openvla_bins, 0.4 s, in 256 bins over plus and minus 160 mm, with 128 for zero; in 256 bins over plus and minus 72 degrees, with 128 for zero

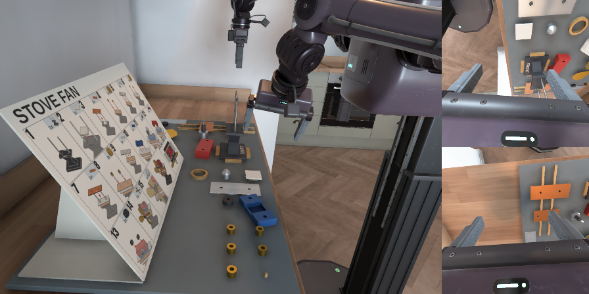R 67 -320 1069, -5 91 41, -2 41 -91, 110. L 121 -41 669, -10 63 77, -98 -21 4, 110. Base. Camera 381, 5 -91 -40

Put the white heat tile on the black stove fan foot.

128 128 128 128 128 128 255 131 120 151 109 159 163 255 128 128 128
